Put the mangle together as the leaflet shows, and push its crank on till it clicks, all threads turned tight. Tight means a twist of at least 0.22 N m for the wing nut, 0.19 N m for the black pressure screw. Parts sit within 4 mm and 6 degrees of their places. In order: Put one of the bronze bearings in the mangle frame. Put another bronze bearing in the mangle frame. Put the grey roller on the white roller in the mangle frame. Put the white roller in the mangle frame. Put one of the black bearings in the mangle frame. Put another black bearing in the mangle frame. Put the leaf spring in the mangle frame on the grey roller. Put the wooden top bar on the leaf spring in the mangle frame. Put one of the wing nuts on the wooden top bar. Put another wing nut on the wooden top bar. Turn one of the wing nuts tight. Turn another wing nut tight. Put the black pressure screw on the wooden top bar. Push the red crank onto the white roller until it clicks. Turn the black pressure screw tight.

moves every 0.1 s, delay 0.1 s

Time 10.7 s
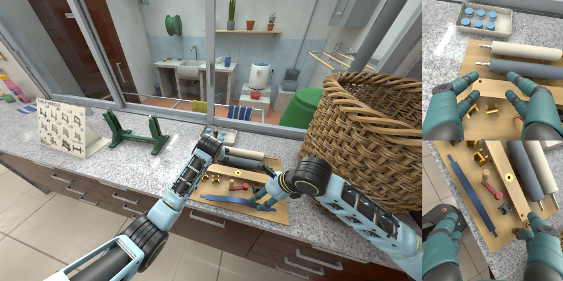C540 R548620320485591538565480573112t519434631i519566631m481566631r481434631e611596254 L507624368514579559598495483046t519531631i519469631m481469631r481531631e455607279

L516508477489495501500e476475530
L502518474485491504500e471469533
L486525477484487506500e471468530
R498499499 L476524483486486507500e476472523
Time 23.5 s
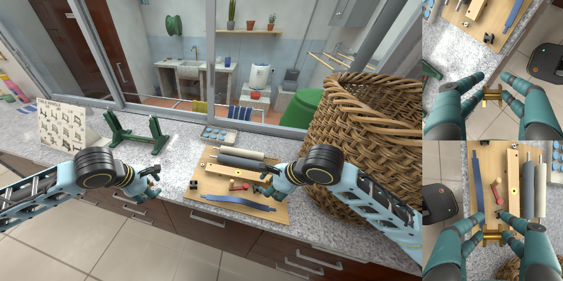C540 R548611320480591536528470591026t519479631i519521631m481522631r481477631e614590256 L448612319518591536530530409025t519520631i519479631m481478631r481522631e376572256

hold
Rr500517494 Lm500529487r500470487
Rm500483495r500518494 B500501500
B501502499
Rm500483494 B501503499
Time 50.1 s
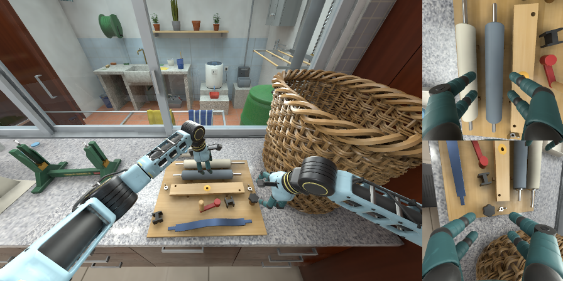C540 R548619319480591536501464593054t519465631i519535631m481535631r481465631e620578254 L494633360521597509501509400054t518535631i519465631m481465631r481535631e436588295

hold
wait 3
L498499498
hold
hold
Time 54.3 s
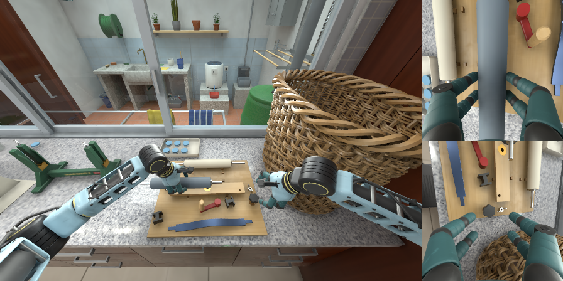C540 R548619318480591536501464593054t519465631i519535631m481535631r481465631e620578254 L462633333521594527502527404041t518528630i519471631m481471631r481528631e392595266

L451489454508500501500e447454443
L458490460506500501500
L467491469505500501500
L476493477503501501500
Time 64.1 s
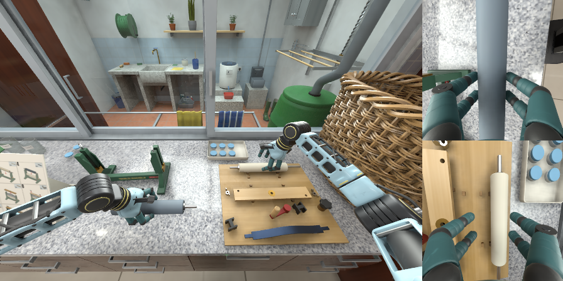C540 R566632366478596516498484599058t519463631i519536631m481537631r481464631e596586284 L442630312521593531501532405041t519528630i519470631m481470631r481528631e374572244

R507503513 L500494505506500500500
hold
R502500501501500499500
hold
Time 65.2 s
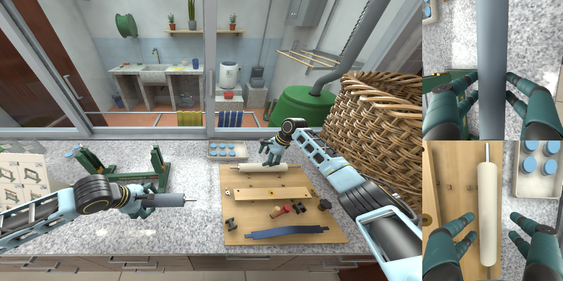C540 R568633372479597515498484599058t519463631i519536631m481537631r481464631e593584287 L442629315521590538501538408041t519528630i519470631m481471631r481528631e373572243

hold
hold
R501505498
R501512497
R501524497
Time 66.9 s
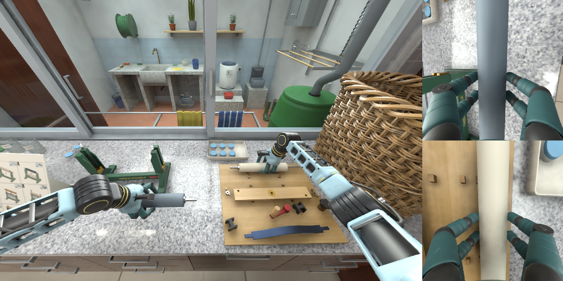C540 R569650371479597515498484599042t519472630i519530631m481530631r481472630e589590287 L442629315521590538501538408041t519528630i519470631m481471631r481528631e374572243

Rt500526490i500459481m500459481r500539482
Rt500524491i500462483m500462483r500536484 Li501530489m501530489r501471489
Rt500522493i500464485m500464485r500534486
R500498498t500521494i500466487m500466487r500532488
R500496498t500520494r500531488
R500491497i500467487m500467487r500530488
R500484497i500468488m500468488
R499474493t500520494r500530489 Li501530489m501530489r501471489
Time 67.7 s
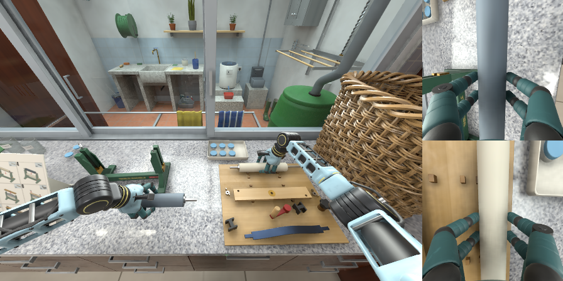C540 R568650370479597514498485599041t519473630i519530631m481530631r481472631e590589286 L442629315521590537501538408041t519528630i519470631m481471631r481528631e373571243

R497465486502500500500e519493491 Li501530489m501530489r501471489
R495456475503500500500 Li501530489m501530489r501471489
R492452465505500501500 Li501530489m501530489r501471489
R489451454506500501500 Li501530489m501530489r501471489
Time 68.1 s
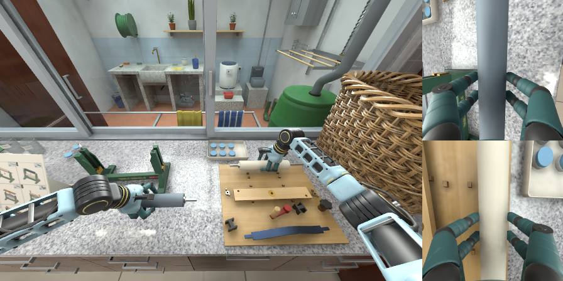C540 R567637365479596518498482598041t519473630i519530631m481530631r481472631e598588280 L442629315521590537501538408041t519528630i519470631m481471631r481528631e373571243

R486453445507500501500 Li501530490m501530489r501471489
R483454439507500501500
R482456435507500501500
R482457434507500500500
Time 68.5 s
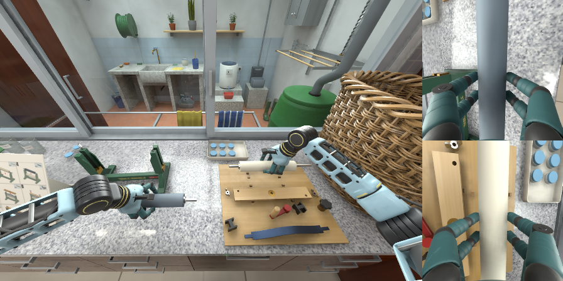C540 R562625350479594525499474597041t519473630i519530631m481530631r481472631e611585267 L441629315521590537501538408041t519528630i519470631m481471631r481528631e373571243

R482458434507500500500
R483462440507499500500 Li501530490m501530489r501471489
R486467447506499501500 Li501530490m501530489r501471489
R489473458504499501500 Li501530490m501530489r501471489
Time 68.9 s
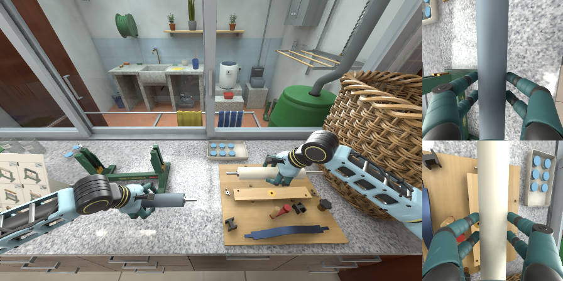C540 R557612331480592534499465594041t519473630i519530631m481529631r481472631e620577256 L442629315521590538501538408041t519528630i519470631m481471631r481528631e373572243

R492479469503500501500 Li501530490m501530489r501471489
R495485480 Li501530490m501530489r501471489
R498491489 Li501530490m501530489r501471489
R499495494t500519495i500469489r500530489 Li501530490m501530489r501471489
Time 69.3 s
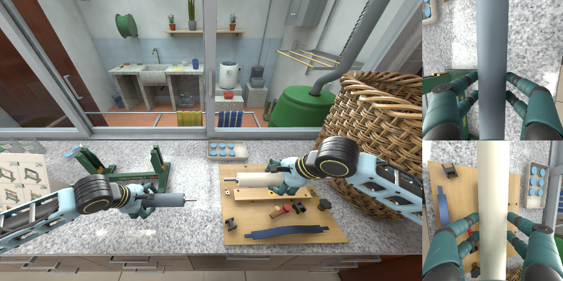C540 R554607322479591537499462593041t519473630i519530631m481529631r481472631e623572252 L442629315521590538501538408041t519528630i519470631m481471631r481528631e373572244

Li501530490m501530489r501471489
Li501530490m501530489r501471489
Li501530490m501530489r501471489
Ri500470489m500470489r500529489 Li501530490m501530489r501471489
Li501530490m501530489r501471489
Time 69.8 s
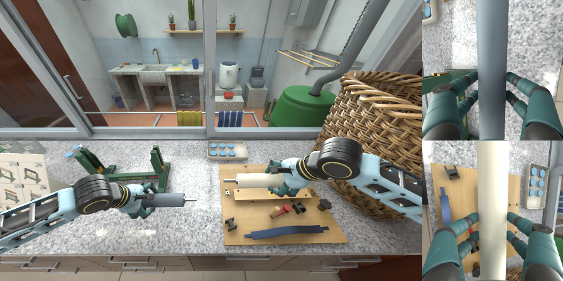C540 R554607321479591537499462593041t519472630i519529631m481529631r481472631e623572252 L442629315521590538501538408041t519528630i519470631m481471631r481528631e373572243

Li501530490m501530489r501471489 B500501501
Li501530490m501530489r501471489 B498508506
Li501530490m501530489r501471489 B494522516
Li501530490m501530489r501471489 B489536527
Li502530490m501530489r501471489 B486546534
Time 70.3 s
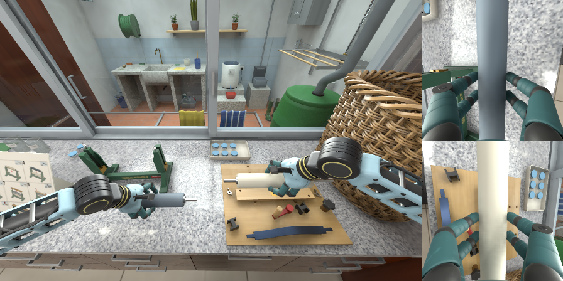C540 R553607321478590536500463593041t519472630i519529631m481529631r481472631e616572252 L440629315520591537501538407041t519528630i519470631m481471631r481528631e367571240

Li502530490m502530489r502471489 B485550536
Li502530490m502530489r502471489 B486547534
Li502530490m502530489r502471489 B489537527
Li502530490m502530489r502471489 B494522517
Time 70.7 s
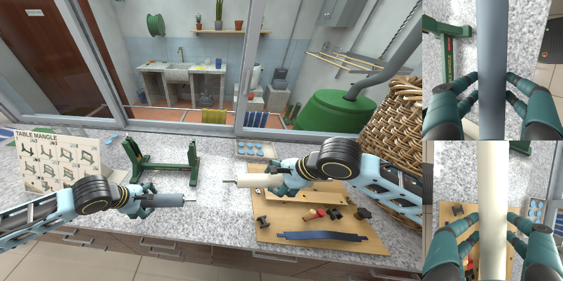C540 R555606321479591537499462593041t519472630i519529631m481529631r481472631e624572253 L442630315521590538501538408041t519528630i519470631m481471631r481528631e375572242

Li502530490m502530489r502471489 B499510508
Li502530490m502530489r502471489 B505512510
Li502530490m502530489r502471489 B510525520
Li502530490m502530489r502471489 B515539530
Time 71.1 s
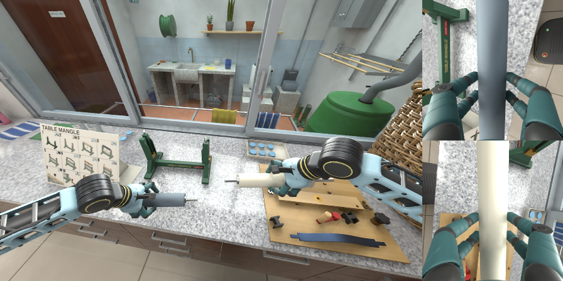C540 R553607322478590537500462593041t519472630i519529631m481529631r481472631e617572253 L440628316519591538501538408041t519528630i519470631m481471631r481528631e368573245

Li502530490m502530489r502471489 B517548536
Li502530490m502530489r502471489 B517549537
Li502530490m502530489r502471489 B515542533
Li502530490m502530490r502471489 B511529523
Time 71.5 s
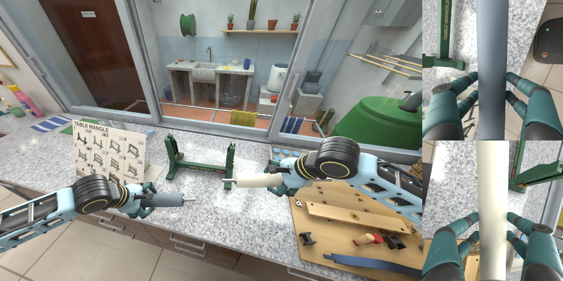C540 R555606321480591536499463593041t519472630i519529631m481529631r481472631e627572251 L443630315521590537501538407041t519528630i519470631m481471631r481528631e377571242

Rt500519495i500471490 Li502530490m502530490r502471489 B505513510
Li502530490m502530489r502471489
Li502530490m502530489r502471489
Li502530490m502529489r502471489
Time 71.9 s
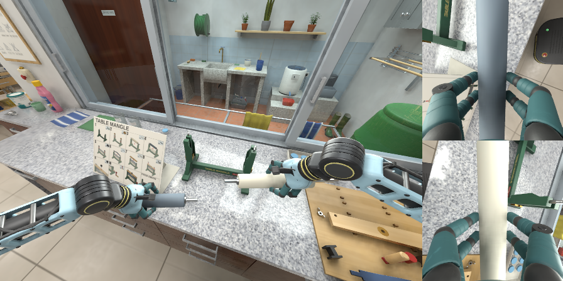C540 R555607321479591537499462593041t519472631i519529631m481529631r481472631e623571251 L443629315520590538501538408041t519528630i519470631m481471631r481528631e374572244

Rm500471490r500528490 Li502530490m502529490r502471489
Li502530490m502530490r502471489
Li502530490m502530490r502471489
Li502530490m502530489r502471489
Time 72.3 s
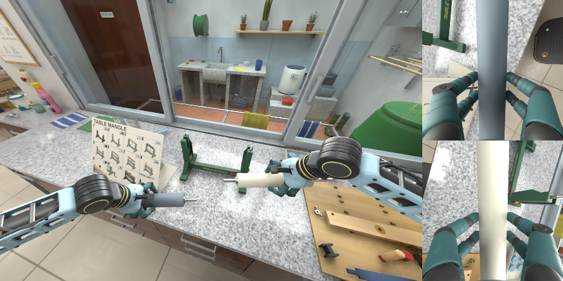C540 R554606321479591536499462593041t519472631i519529631m481529631r481472631e624572252 L442629315521590537501538408041t519528630i519470631m481471631r481528631e374572243

Li502530490m502530489r502471489
Li502530490m502529490r502471489
Li502530490m502529490r502471489
Li502530490m502529490r502471489
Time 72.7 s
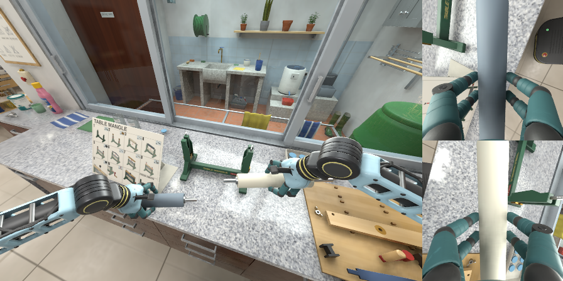C540 R554607321479591537499462593041t519472631i519529631m481529631r481472631e622572252 L441629315520590538501538408041t519528630i519470631m481471631r481528631e373572244

Li502530490m502530490r502471489
Li502530490m502530490r502471489
R500495498 Li502530490m502530490r502471489
R497492501500501500500 Li502529490m502529489r502471489
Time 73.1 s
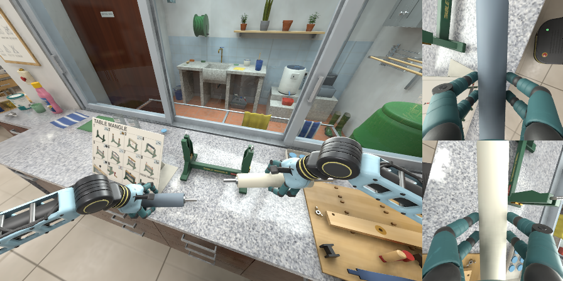C540 R554606321479591537499462593041t519472631i519529631m481529631r481472631e623572252 L442629315521590538501538408041t519528630i519470631m481471631r481528631e373572243

R492487506499502500500 Li502529490m502529489r502471489
R485480512498503501500 Li502529490m502529489r502471489
R478473520497504501500 Li502530490m502529490r502471489
R471465527496505501500 Li502530490m502529490r502471489
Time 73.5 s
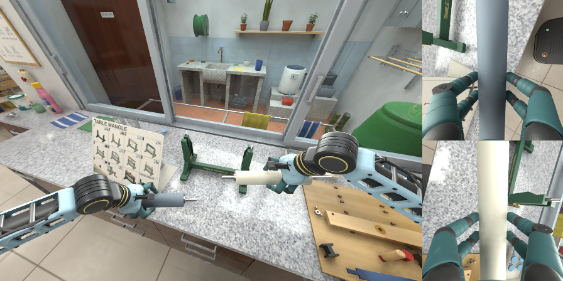C540 R551603324479591535502464593041t519472631i519529631m481529631r481472631e618578261 L441629315520590538501538408041t519528630i519470631m481471631r481528631e373572244

R465460532495505501500 Li502530490m502529490r502471489
R460456535495506501500e452489567 Li502529490m502529489r502471489
R456457537495507501500e454472561 Li502529490m502529489r502471489
R455462539495507501500t500518495i501472490m501472490e454465553 Li502529490m502529490r502471489
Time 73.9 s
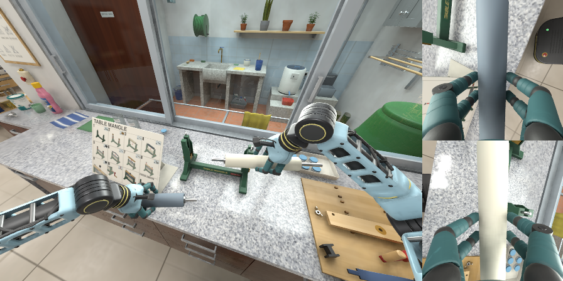C540 R540592335480593531508470595041t519472631i519529631m481529631r481472631e603577282 L442629315520590538501538408041t519528630i519470631m481471631r481528631e373572243

R454470541495507501500e453463545 Li502530490m502529490r502471489
R453480544495508501500e448467539 Li502530490m502529489r502471489
R453490545495508501500e445475532 Lt499482495i502529490m502529489r502471489
R453499545496508502500e442480527 Li502529491m502529490r502471489
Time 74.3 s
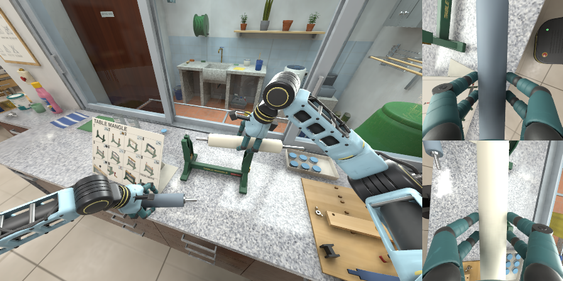C540 R525584350482595525516478596041t519472631i519529631m481529631r481472631e587567296 L442629315520590538501538408041t519528630i519470631m481471631r481528631e373572243

R456504541497507502500e443484521 Li502530491m502530490r502471489
R462506535497506501500e448486514 Li502530490m502530489r502471488
R471505528498505501500e455487510 Li502529490m502530490r502471489
R480504519 Li502529490m502529490r502471489
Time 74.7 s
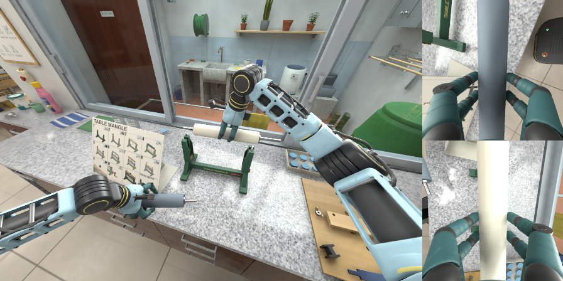C540 R511586363483596520523484596041t519472631i519529631m481529631r481472631e569562301 L442629315521590538501538408041t518528631i519471631m481471631r481528631e374571243

R488501512500502501500 Li502529490m502529490r502472489
R495499505 Li502528490m502529490r502472489
R499497501501501501500 Li502528490m502529490r502472489
Li502528490m502529490r502472489
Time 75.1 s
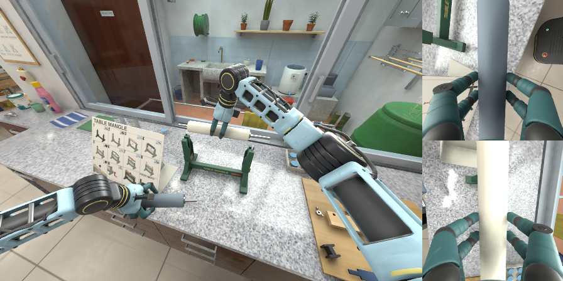C540 R506587368483597519525485596041t519472631i519529631m481529631r481472631e564560302 L442629315521590538501538408041t518528631i519471631m481471631r481528631e374571243

Li502528490m502529490r502472489
Li502528490m502529490r502472489
Li502528490m502529490r502472489
Li502528490m502529490r502472489
R502497497 Li502528490m502529490r502472489
R503499497 Li502528490m502529490r502472489
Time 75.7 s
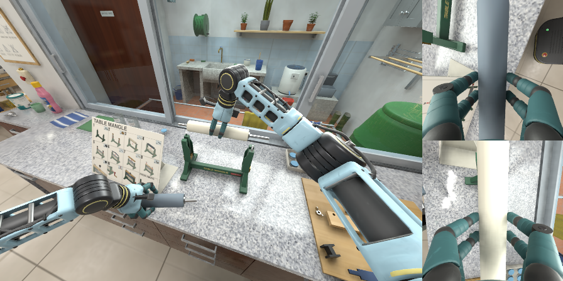C540 R506587368482596520526485595041t519472631i519529631m481529631r481472631e564560302 L442629315521590538501538408041t518528631i519471631m481471631r481528631e374571243

R503502497501499500500 Li502528490m502529490r502472489
R504508497501498500500 Li502528490m502529490r502472489
R504515497 Li502528490m502529490r502472489
R503521497500498500500 Li502528490m502529490r502472489
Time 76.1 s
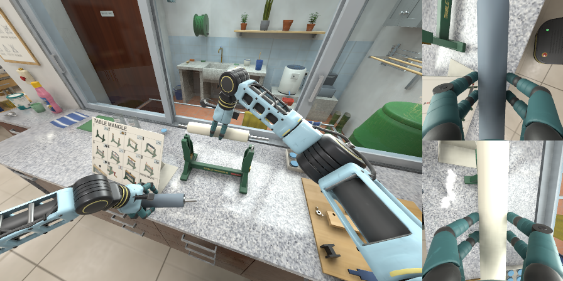C540 R507590368482596520524484596041t519472631i519529631m481529631r481472631e565562302 L442629315521590538501538408041t518528631i519471631m481471631r481528631e374571243

R503525497 Li502528490m502529490r502472489
R503527497 Lt501482495i502528490m502529490r502472489
R502528496 Li502528490m502529490r502472489
R502527496 Li502528490m502529490r502472489
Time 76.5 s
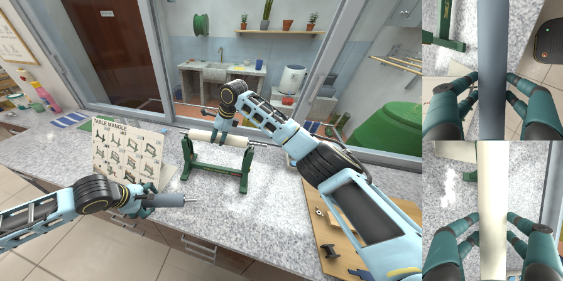C540 R507600368482596520523485596041t519472631i519529631m481529631r481472631e566567301 L442629315521590538501538408041t518528631i519471631m481471631r481528631e374571243

R502526496 Li502528490m502529490r502472489
R502523497 Li502528490m502528490r502472489
R502520498 Li502528490m502528490r502471489
R502516498 Li502528490m502528490r502471489
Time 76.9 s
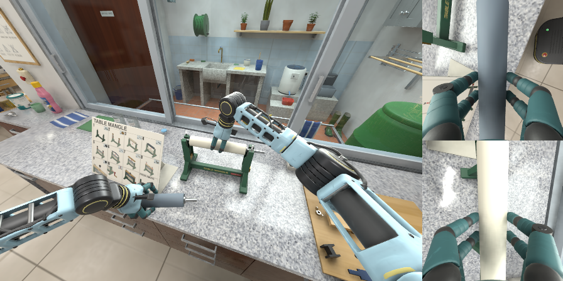C540 R507609368482596520523485596041t519472631i519529631m481529631r481472631e567572301 L442629315521590538501538408041t518528631i519471631m481471631r481528631e374571243

R502513497 Li502529490m502528490r502471489
R502509497 Li502529490m502528490r502471489
R502505497 Li502528490m502528490r502471489
Li502528490m502528490r502472489
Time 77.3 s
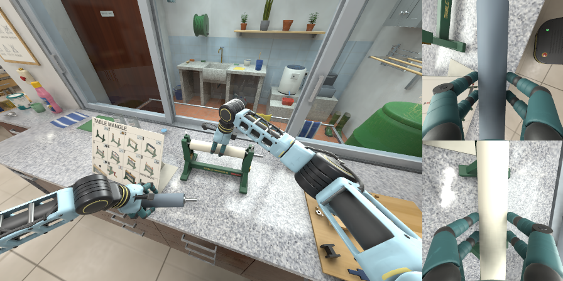C540 R507614368482596520523485596041t519472631i519529631m481529631r481472631e567574300 L442629315521590538501538408041t518528631i519471631m481471631r481528631e374571243

Li502528490m502528490r502472489
Li502528490m502528490r502472489
Li502529490m502528490r502471489
Li502529490m502528490r502471489
Li502529490m502528490r502471489
Li502529490m502528490r502471489
Li502528490m502528490r502471489
R501498498 Li502528490m502528490r502472489
R501503498 Li502528490m502528490r502472489
R501510498 Li502528490m502528490r502472489
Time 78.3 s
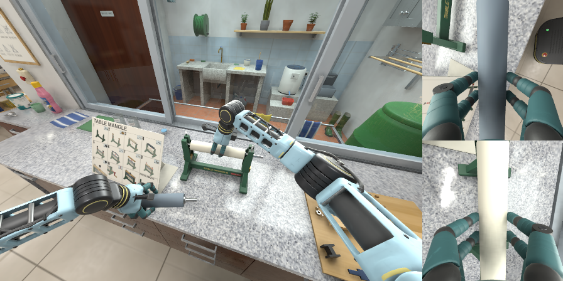C540 R507614368482596520523485596041t519472631i519529631m481529631r481472631e567575300 L442629315521590538501538408041t518528631i519471631m481471631r481528631e374571243

R502519497e499506498 Li502529490m502528490r502471489
R502527497e499509497 Li502529490m502528490r502471489
R503530498i501472490m501471489r501528489e497511497 Li502529490m502528490r502471489
R502528498e496511497 Li502529490m502528490r502471489
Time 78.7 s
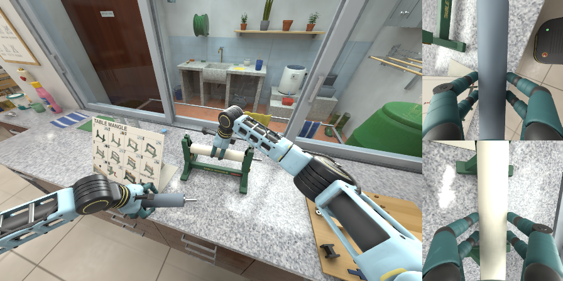C540 R507622368482596520523485596041t519472631i519529631m481529631r481472631e567578299 L442629315521590538501538408041t518528631i519471631m481471631r481528631e374571243

R502523498e496509497 Li502528490m502528490r502471489
R502517497e497507498 Li502528490m502528490r502472489
R502510497i501471490m501471489r501529489e497504499 Li502528490m502528490r502472489
R502504498e497502500 Li502529490m502528490r502472489
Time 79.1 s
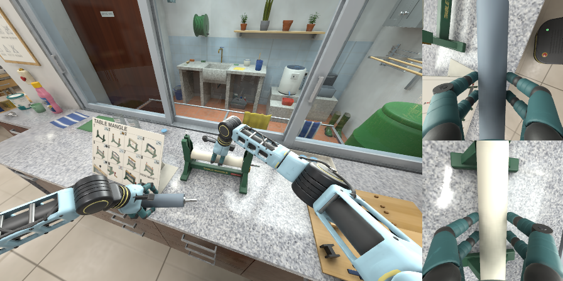C540 R507631368482596520523485596041t519472631i519529631m481529631r481471631e567581298 L442629315521590538501538408041t518528631i519471631m481471631r481528631e374572243

Re497500501 Li502529490m502528490r502471489
Li502529490m502528490r502471489
R501498498 Li502529490m502528490r502471489
Li502529490m502528490r502471489
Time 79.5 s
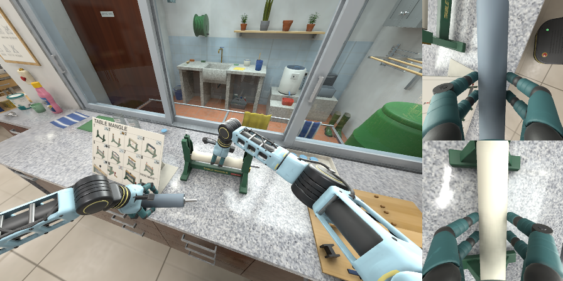C540 R507632369482596520523485596041t519472631i519529631m481529631r481472631e566581298 L442629315521590538501538408041t518528631i519471631m481471631r481528631e374571243

Li502529490m502528490r502471489
R501501498t500515496i501477493m501476492r501524492 Li502528490m502528490r502472489
R501500498t500506499i500491498m500491498r500509498 Li502528490m502528490r502472489
Rt500499500i500501500m500501500r500499500 Li502528490m502528490r502472489
Rt500497500i500503500m500503500r500497500 Li502529490m502528490r502471489
Rt500495500i500504500m500504500r500495500 Li502529490m502528490r502471489
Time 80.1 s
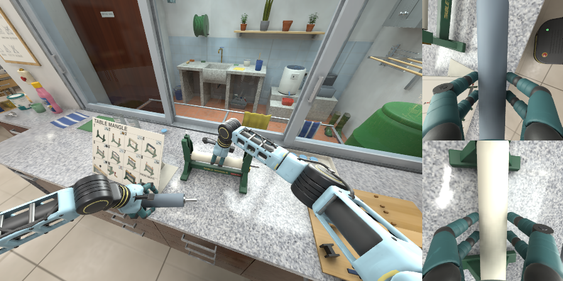C540 R507632369482596520523484596045t519470631i519531631m481531631r481470631e566581299 L442629315521590538501538408041t518528631i519471631m481471631r481528631e374572244

Rt500490500i500509500m500509500r500490500 Li502529490m502528490r502471489
R501499498 Li502529490m502528490r502471489
R502495498t500494500i500505500m500505500r500494500 Li502529490m502528490r502471489
R502490497501499500500r500498500 Li502529490m502528490r502472489
